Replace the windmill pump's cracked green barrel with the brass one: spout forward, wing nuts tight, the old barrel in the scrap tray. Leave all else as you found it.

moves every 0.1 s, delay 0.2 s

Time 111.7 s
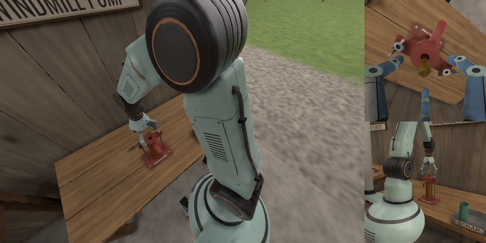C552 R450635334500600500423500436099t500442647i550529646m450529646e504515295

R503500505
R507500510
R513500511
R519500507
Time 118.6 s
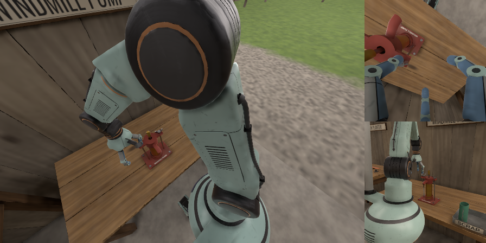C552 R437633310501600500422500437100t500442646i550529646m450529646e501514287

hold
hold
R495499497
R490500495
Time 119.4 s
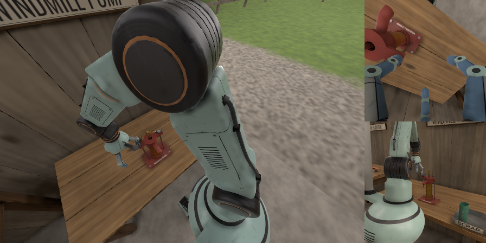C552 R432635309500600500422500437101t500440646i550529646m450529646e496516288

R504501528
R522501521
R529500503
R527500486
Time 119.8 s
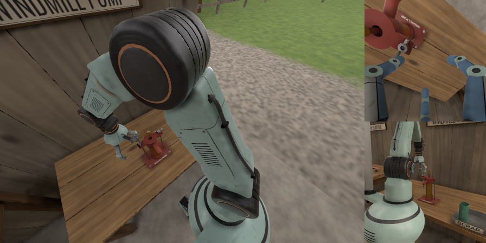C552 R431635318500600500423500436097t500445646i550529646m450529646e493519292

R512500473t500496500
R495500470
R479500481
R470500496
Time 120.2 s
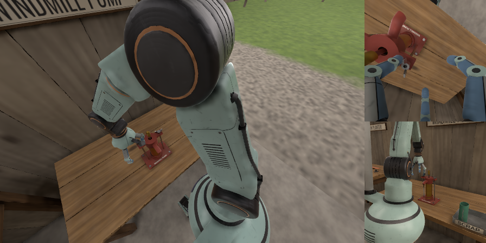C552 R438635312499600500423499436101t500440646i550529646m450529646e499515289

R474501515t500503501
R486501528500500500500t500504501
R506500529t500503500
R523500521
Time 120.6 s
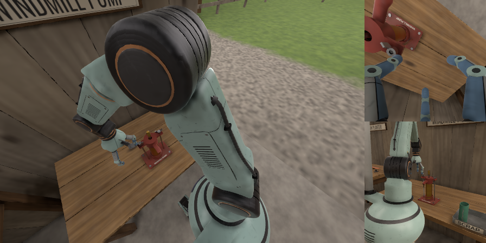C552 R429635313500600500423500437100t500442647i550529646m450529646e493518290

R530500502
R526500484t500496500
R510500473t500496500
R494500470t500497500
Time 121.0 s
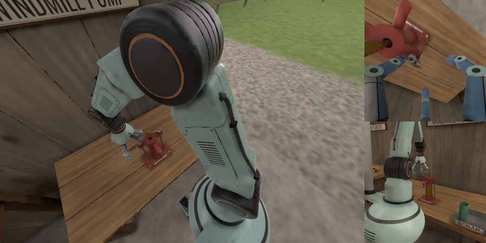C552 R437636318499600500423500436097t500445647i550529646m450529646e497517291

R478501482
R470501498
R474500516t500503500
R488500528t500504500
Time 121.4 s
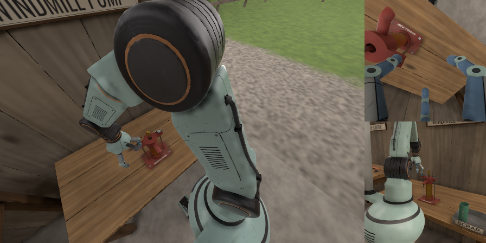C552 R433636309500600500423500436102t500438646i550529646m450529646e497516288

R507500529t500503500
R523501520
R529500502
R527500484
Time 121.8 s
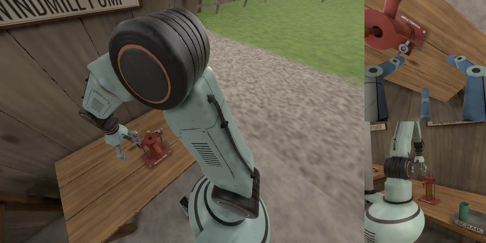C552 R431636318500600500423500437097t500445646i550529646m450529646e493519292

R510500473t500496500
R492500470
R477501482
R470501498
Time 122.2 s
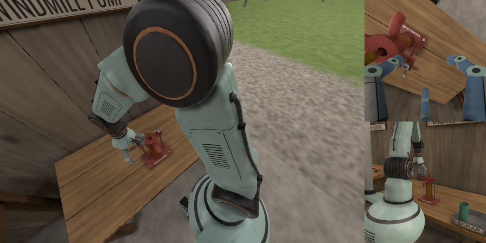C552 R438636312500600500423500436101t500440646i550529646m450529646e499515289

R476501517
R488500529t500504501
R509500528t500503501
R524500519
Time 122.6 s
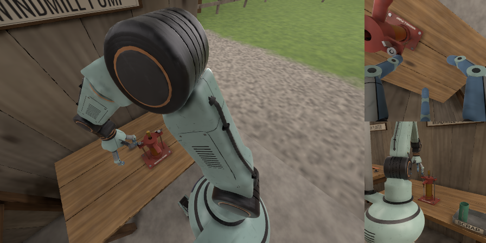C552 R428636313500600500423500437100t500442647i550529646m450529646e493519290

R529500500t500498500
R526500483t500496499
R509500473t500495499
R492500471
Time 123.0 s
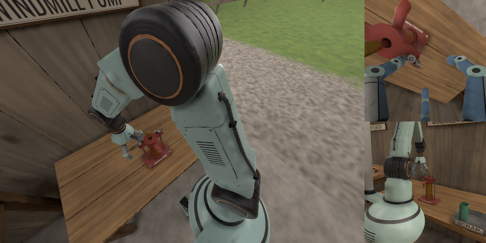C552 R437636317499600500423500436097t500445647i550529646m450529646e496517291

R482501482t500499500
R479502495t500502500
R484502504t500504500
R490501507t500506500
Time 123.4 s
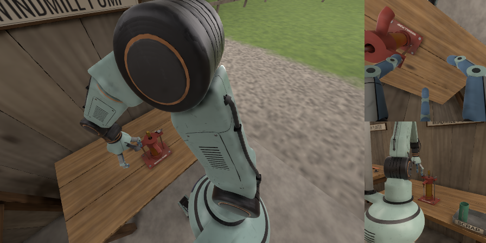C552 R434636309500600500423500436103t500437646i550529646m450529646e497516288

R494501506t500507501
Rt500507501
Rt500507501
Rt500507501
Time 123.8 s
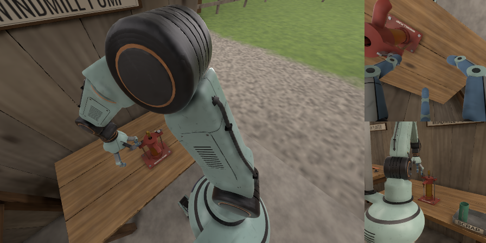C552 R431637310501600500422501437102t500439646i550529646m450529646e493518289

hold
R495501505500502501500t500506500
R493500509500510501500t500506500
R491500512500515501500
